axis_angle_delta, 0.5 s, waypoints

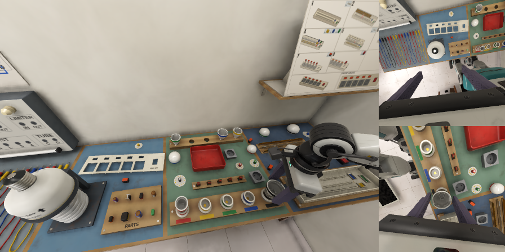R 302 -325 81, 0 0 -100, 92 -39 0, 70. L 268 350 450, 0 0 -100, 0 -100 0, 128. Base. Head -6 43. Camera 153 -8 551, 73 -7 -68, -10 -99 0

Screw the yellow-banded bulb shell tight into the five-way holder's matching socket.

right position: 4.0 0.9 5.0; rotation: -0.02 -0.01 1.00 21.5
left position: 0.0 0.0 0.0
base: 0.0 0.0 0.0
